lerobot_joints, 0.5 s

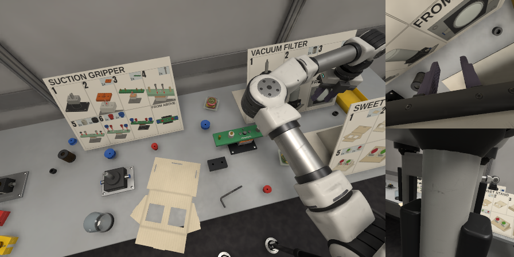R joints -17 97 86 99 82 94 119, 673 -275 111, -1 2 -100, -36 -93 -1, 38. Torso joints 605. Base. Camera 356 293 655, 49 -8 -87, -22 -97 -4
{"j1.pos": -17.4, "j2.pos": 97.0, "j3.pos": 86.1, "j4.pos": 99.1, "j5.pos": 82.0, "j6.pos": 93.7, "j7.pos": 119.1, "grip.pos": 34, "t1.pos": 605.4, "forward.pos": 0.0, "left.pos": 0.0, "turn_left.pos": 0.0}

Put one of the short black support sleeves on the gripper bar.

{"j1.pos": -2.3, "j2.pos": 95.4, "j3.pos": 88.3, "j4.pos": 89.6, "j5.pos": 84.2, "j6.pos": 92.3, "j7.pos": 131.9, "grip.pos": 34, "t1.pos": 605.4, "forward.pos": 0.0, "left.pos": 0.0, "turn_left.pos": 0.0}
